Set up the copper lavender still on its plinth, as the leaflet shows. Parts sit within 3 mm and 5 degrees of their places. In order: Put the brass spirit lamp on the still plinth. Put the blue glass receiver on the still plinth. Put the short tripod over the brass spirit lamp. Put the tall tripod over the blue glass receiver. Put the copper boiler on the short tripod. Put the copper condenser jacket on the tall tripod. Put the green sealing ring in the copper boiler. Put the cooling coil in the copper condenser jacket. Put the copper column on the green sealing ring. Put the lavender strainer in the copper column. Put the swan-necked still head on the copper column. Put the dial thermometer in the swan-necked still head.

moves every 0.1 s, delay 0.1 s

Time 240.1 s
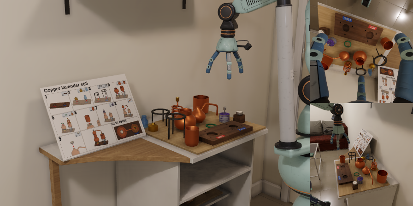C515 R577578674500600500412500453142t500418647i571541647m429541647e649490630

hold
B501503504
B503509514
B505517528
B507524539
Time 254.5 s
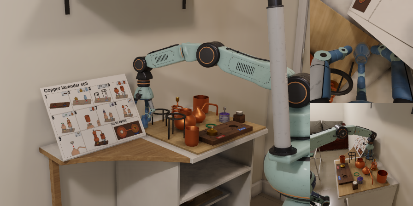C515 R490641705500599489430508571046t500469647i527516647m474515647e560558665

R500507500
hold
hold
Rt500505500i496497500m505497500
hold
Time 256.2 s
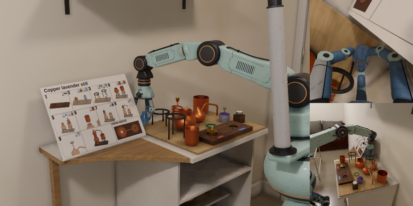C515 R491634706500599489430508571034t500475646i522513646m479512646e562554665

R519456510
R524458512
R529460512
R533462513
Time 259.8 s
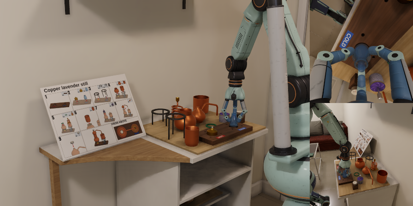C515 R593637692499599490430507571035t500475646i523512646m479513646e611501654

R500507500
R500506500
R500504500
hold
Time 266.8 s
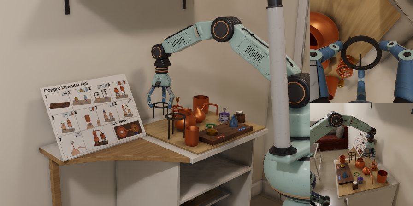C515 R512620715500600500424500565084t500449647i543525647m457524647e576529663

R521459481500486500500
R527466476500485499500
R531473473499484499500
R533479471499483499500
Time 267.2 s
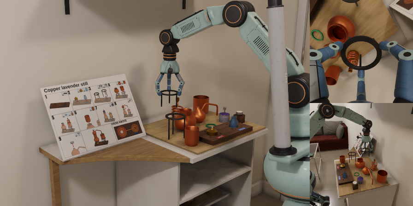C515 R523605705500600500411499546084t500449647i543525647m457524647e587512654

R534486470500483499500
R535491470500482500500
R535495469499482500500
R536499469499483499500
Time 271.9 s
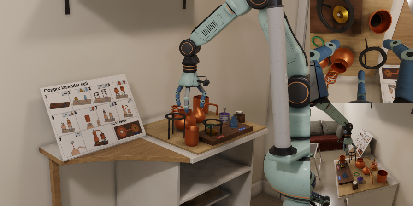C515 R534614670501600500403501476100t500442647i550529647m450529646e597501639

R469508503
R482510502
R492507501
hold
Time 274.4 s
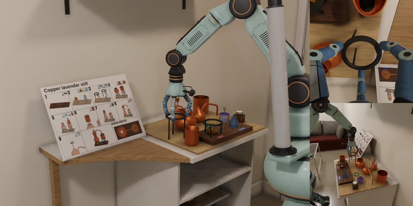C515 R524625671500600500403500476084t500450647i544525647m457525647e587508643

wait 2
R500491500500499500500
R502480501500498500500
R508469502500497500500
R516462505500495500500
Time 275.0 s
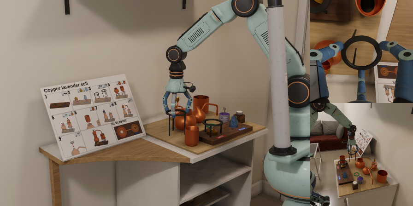C515 R526617672500600500404500473084t500450647i544525647m457525647e591505641

R526463508500493500500
R534469511500493500500
R540476513499492499500
R543481514500490499500
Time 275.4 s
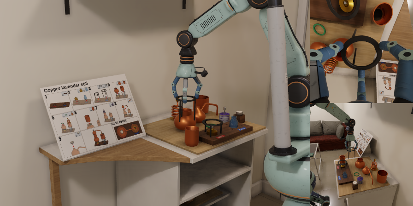C515 R540603676499600500407499462084t500450647i544525647m457525647e605497637

R545487514500490499500
R546492514500490499500
R546495515500490499500
R546498515500490499500
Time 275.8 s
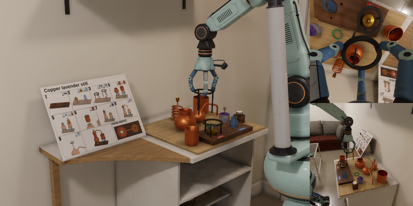C515 R560599682499600500415499448084t500450647i544525647m457525647e617492632

R547502515500491499500
R546505515500491499500
R545510515501492499500
R543515514501493499500
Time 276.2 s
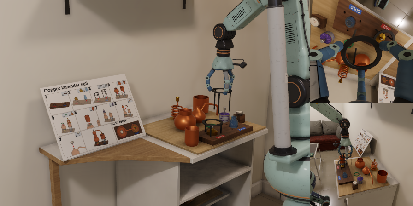C515 R581601688500600500422499437084t500450647i544525647m457525647e623491628

R534523511500494499500
R524531509500496499500
R512530505
R504523501
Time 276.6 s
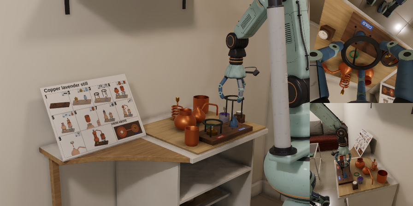C515 R592613692500600499427499432084t500450647i544525647m457525647e621492633

R500512500
R500504499
hold
Ri487495498
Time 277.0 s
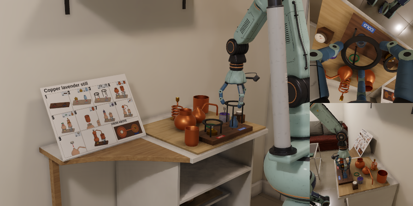C515 R592616691500600500426500432084t500450647i544525647m457525647e620493635

R500500500
R500503500
R500506500501499500500
R500507500
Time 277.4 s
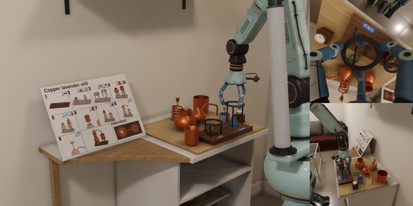C515 R592618691500600500427501432084t500450647i543525646m457525647e619493636

R500507500
R500507500
R500506500
R500503500
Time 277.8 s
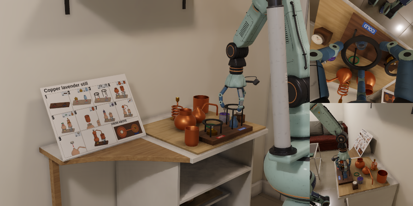C515 R592621691500600501427501432084t500450647i543525646m457525647e618494638

R500501500
Ri489494499
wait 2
R501500500
R501502500t500506499i491496499m509495499
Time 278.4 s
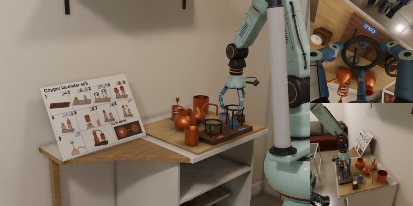C515 R592621691500600501427501432084t500450647i543525647m457525647e618494638

Rt500502500i497498500m503498500
Rt500499500i501501500m499501500
Rt500497500i503502500m497502500
Rt500495500i504503500m496503500
Rt500495500i504502500m496502500
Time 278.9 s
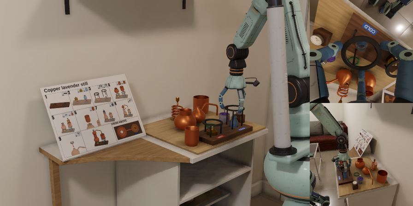C515 R592622691500600501427501432091t500447647i546527647m454527647e618494639

Rt500497500
hold
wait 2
R500490500500501500500t500513500i490494500m510494500
R496480500500503500500
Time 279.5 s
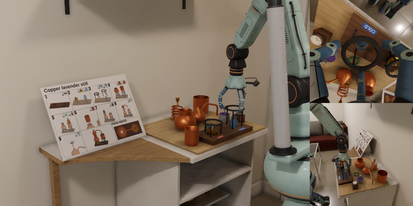C515 R592621691500600501427501432096t500444647i548528647m451528647e619493637

R482478502500509500500t500502500i499499500m501499500
R467481506499516500500t500504499i494497499m506497499
R456488508499522500500t500502500i497498500m503498500
R451496508500526501500t500505500i494497500m506497500
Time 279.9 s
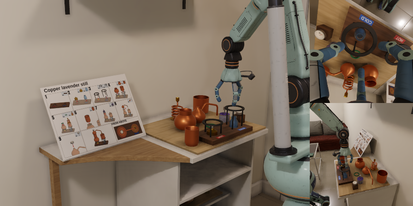C515 R582612693501600500416501446077t500454646i540523646m459523646e617494637

R450501508500529501500t500507499i491495499m509495499
R450504509500531501500t500501500i499500500m501500500
R450507509500531501500t500499500i502501500
R452510508500530501500m496502501
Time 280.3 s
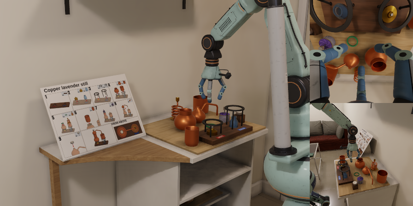C515 R560613697501600500401501488065t500459646i534520646m465520646e606500646

R454513507500526501500
R457515507500522501500
R468516506500516501500
R481514504500509501500
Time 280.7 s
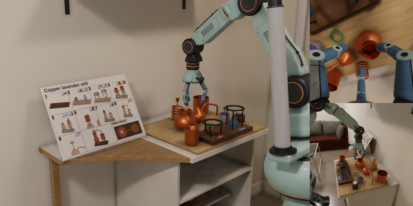C515 R541619701501600500403501525070t500457646i538522646m462521647e594508653

R492508501500504501500
R498503500
hold
hold
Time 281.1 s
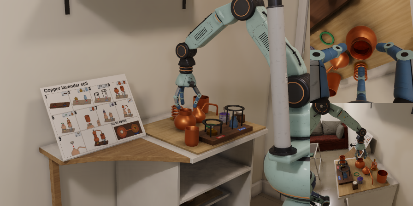C515 R538622702500600500405500531071t500457646i538522646m462521647e592510654

hold
hold
R501509500
R501517500m501500499
R500517500t500504500i495497500m505497499
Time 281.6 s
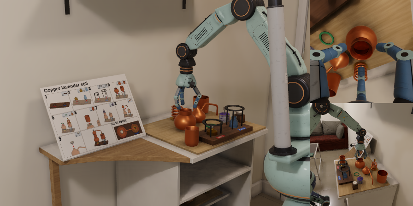C515 R538624701500600500405500530071t500457646i538522646m462521647e591511655

R500513500t500502500i497499500m502499500
R500508500t500503500i496498500m504498500
Rt500500501i500500501m500500501
Ri501500500
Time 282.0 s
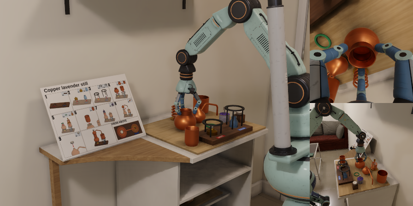C515 R538629702500600500405500530063t500460647i534520647m466520647e589513656

Rt500505500i496497500m504498500
hold
Rt500506500m505497500
Rt500501500i499499500m501499500
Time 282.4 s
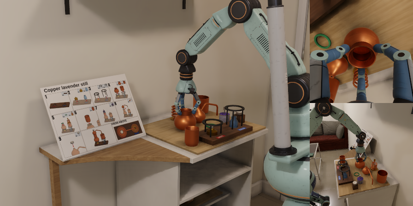C515 R538629702500600500405500530056t500465647i532518647m470518647e589512656

Rt500504499i494497499m505497499
Rt500508498i490494497m510494497
Rt500509497i488493496m512493496
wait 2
R500491500
R501480499m510494497
R505469494
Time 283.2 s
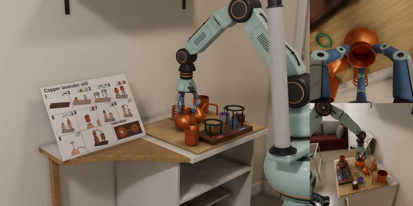C515 R538625701500600500405500530055t500465646i531518646m470517646e591511655

R509463488
R515463481
R520468475
R524474470
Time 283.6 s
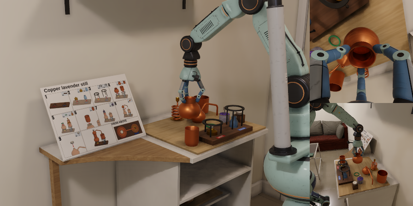C515 R544610694499600500405499530055t500465646i531518646m470517647e601501645

R526479467
R528485464
R528490464
R528496465
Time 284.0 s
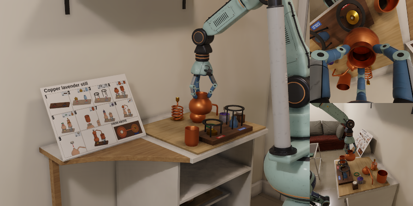C515 R555603678499600500405499530055t500465646i531518646m470517647e614493633

R526502468
R519507477
R511509486m511495497
R504506494
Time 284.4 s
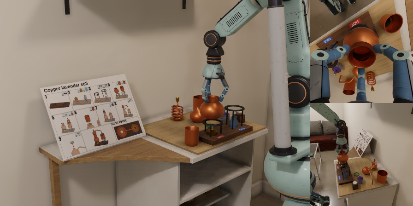C515 R564606667500600500405500530055t500465646i531518646m470517647e621491627

hold
hold
hold
R501503500
R501507499
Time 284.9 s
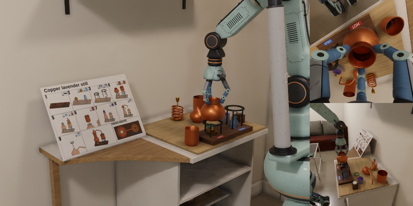C515 R564607667500600500405500530055t500465646i531518646m470517647e621491628

R500509499
R500509500
hold
hold
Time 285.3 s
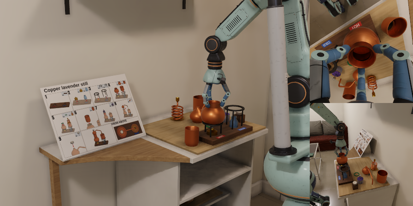C515 R564611667500600499405500530055t500465646i531518646m470517647e619492629

R500499500
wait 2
R500500501
R500502501t500506499i492495498m508496498
Rt500502499i497498499m503499499
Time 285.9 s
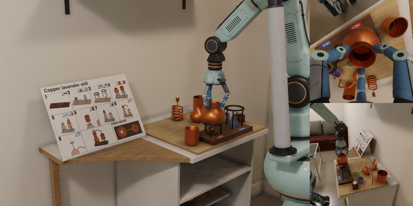C515 R564611667500600500405500530055t500465646i531518646m470517646e619492629

Rt500499500i501501500m499501500
Rt500497500i503502500m497502500
Rt500495500i504502500m496502500
Ri503502500
Rm497502500
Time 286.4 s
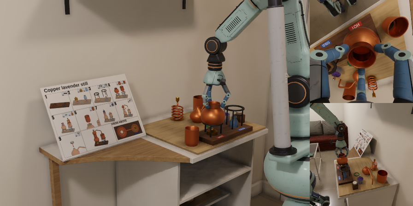C515 R564611667500600500405500530063t500461646i535520646m467519647e619492629

hold
hold
hold
R500490500t500488500i510506500m489506500
R500481503t500486500i512507500m488507500
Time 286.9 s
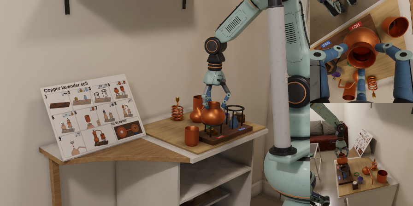C515 R564609667500600500405500530070t500457646i537521647m463522647e620491629

R499479516
R499482531t500495500
R498490542
R498498547
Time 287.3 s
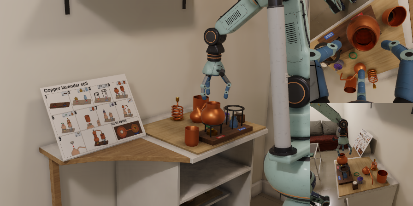C515 R564602679500600499405500530093t500445646i547527646m453527647e619492630

R499504549
R499506550
R498507550
R498509550
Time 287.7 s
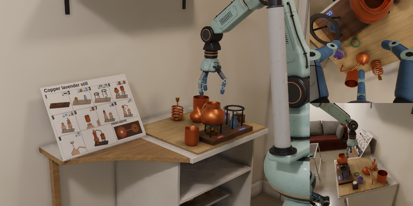C515 R564604701500600499405500530094t500445646i547527646m453527647e611497643

R499510550
R499510550
R499511549
R498512549
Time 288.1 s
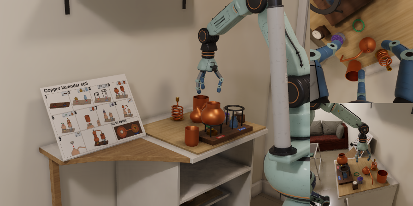C515 R564608723500600499405500530094t500445646i547527646m453527647e605505657

R498513549
R498513548
R498514548
R498516548
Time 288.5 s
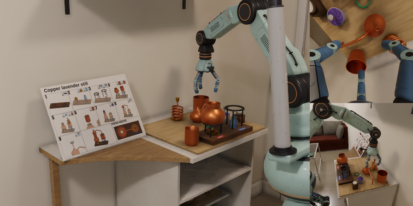C515 R564614744500600499405501530094t500445646i547527646m453527647e601518673

R498517546
R499518542
R499517531
R499514520
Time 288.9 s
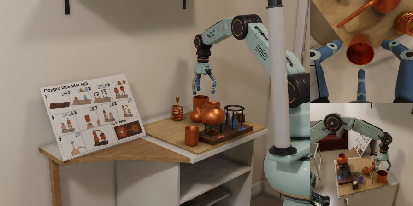C515 R565621762500600499405501530094t500445646i547527646m453527647e599535686

R499508509
hold
R499500500
hold
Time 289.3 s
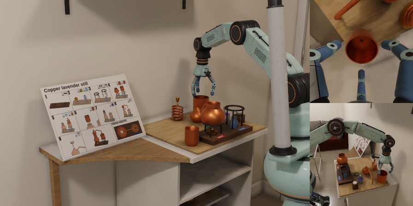C515 R564623764500600499405500530094t500445646i547527646m453527647e598538687

R500502500
R500510500
R500517499t500502500i499499500m501499500
R500519499t500505500i494497500m506496500
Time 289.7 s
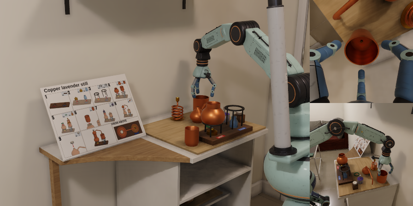C515 R564627764500600500405500530093t500445646i547527646m453527647e598539688

R500515500t500501500i499500500m501500500
R500509500t500504500i495497500m505497500
Rt500499500i501500500m499501500
Rt500500501
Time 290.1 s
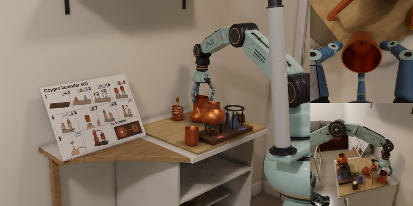C515 R564632764500600500405500530086t500449647i544525646m457525647e597540689

Rt500505500i496497500m504497500
Rt500505500i495498500m504497500
Rt500505500
Rt500501500i499500500m501500500
Rt500504499i494497499m506497499
Rt500507499i490494499m510494499
Rt500509499i487492498m513493498
hold
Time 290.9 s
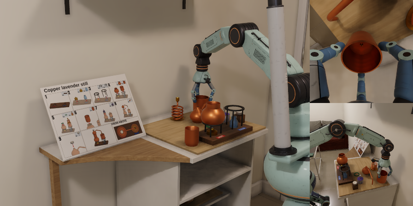C515 R564632764500600500405500530078t500453647i541523646m459523646e597540689

Ri488493498
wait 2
R500490500i488494498
R501479498
R504468492
R507461484
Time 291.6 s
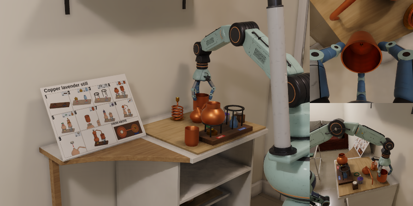C515 R565626763500600500405500530078t500454647i541523646m459523646e599535686

R510459476
R513463469
R515469464
R516474461
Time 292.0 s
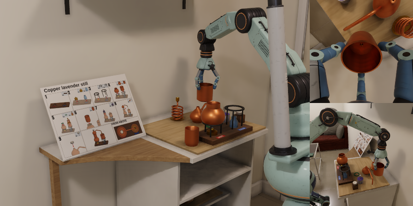C515 R569609752500600500405500530078t500454647i541523646m459523646e604518674

R517477458
R518480457
R519484456
R519487455
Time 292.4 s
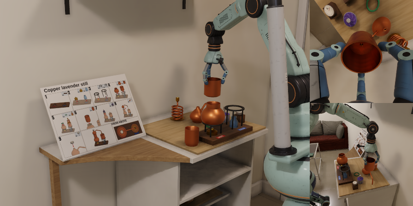C515 R576600733500600501405499530078t500454647i541523646m459523646e611503657

R519489455
R519491455
R519494454
R519497453
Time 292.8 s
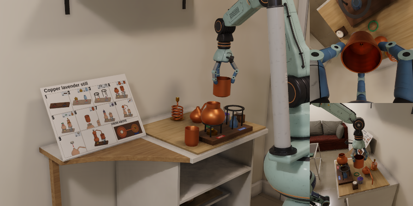C515 R584596713500600501405499530078t500454647i541523646m459523646e618494639

R518502455
R517506459
R512511471
R507513483
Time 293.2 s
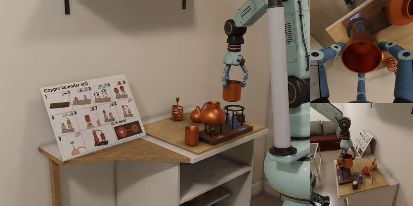C515 R591597694500600501405500530078t500454647i541523646m459523646e625490626

R503509493
hold
hold
hold
